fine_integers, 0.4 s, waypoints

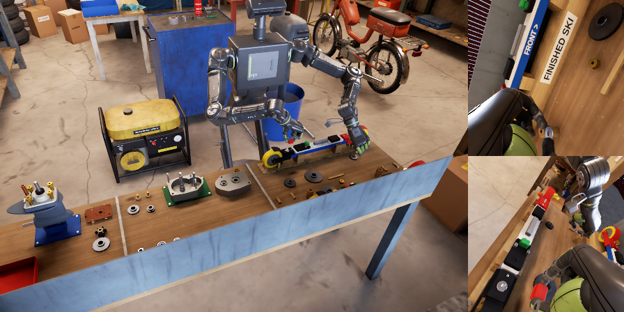R 483 12 183, 0 0 -100, 1 100 0, 9, tips 19 29 124, 18 61 126, 7 45 63, -10 43 56, -22 42 51. L 578 338 106, 8 41 -91, -98 20 0, 6, tips 18 -31 107, 18 -61 108, 6 -44 67, -10 -42 60, -21 -40 54. Base. Camera 1566 -620 1089, -73 24 -64, 30 95 1
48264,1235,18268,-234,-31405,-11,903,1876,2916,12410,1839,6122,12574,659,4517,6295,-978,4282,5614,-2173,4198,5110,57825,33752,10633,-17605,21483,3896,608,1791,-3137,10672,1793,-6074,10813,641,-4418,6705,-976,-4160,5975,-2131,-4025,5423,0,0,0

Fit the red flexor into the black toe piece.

48239,1293,18278,-235,-31403,-24,0,2022,5014,11711,1946,4063,11745,661,4446,6253,-989,4307,5605,-2137,4197,5105,57809,33801,10632,-17603,21477,3895,299,1778,-3250,10561,1833,-5686,10622,641,-4421,6721,-984,-4165,5974,-2089,-4012,5348,-2512,6717,345
